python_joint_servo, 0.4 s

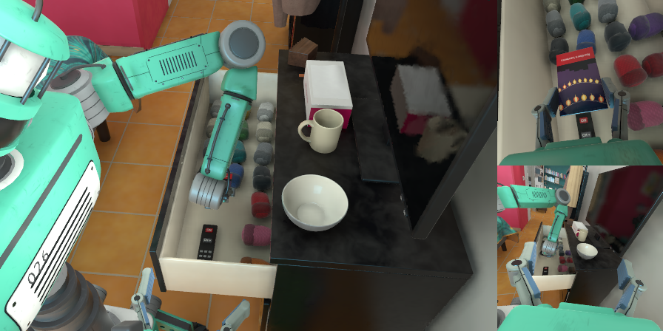R joints 143 58 42 136 53 -19 50, 377 -99 531, 19 98 -9, 98 -18 4, 116. L joints 105 33 31 133 -107 -84 12, 289 387 129, -5 64 -77, 100 7 -2, 68. Torso joints 173. Base. Camera 469 -336 1039, -9 67 -73, 99 16 3
right.servo_j([2.503, 1.021, 0.737, 2.374, 0.932, -0.334, 0.865])
right.gripper.move(0.116)
left.servo_j([1.840, 0.580, 0.535, 2.313, -1.868, -1.458, 0.216])
left.gripper.move(0.068)
torso.move(0.173)
base.move(0.000, 0.000, 0.000)

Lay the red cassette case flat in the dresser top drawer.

right.servo_j([2.498, 1.023, 0.738, 2.375, 0.932, -0.334, 0.861])
left.servo_j([1.668, 0.462, 0.518, 2.211, -1.879, -1.524, 0.349])
left.gripper.move(0.065)
torso.move(0.174)
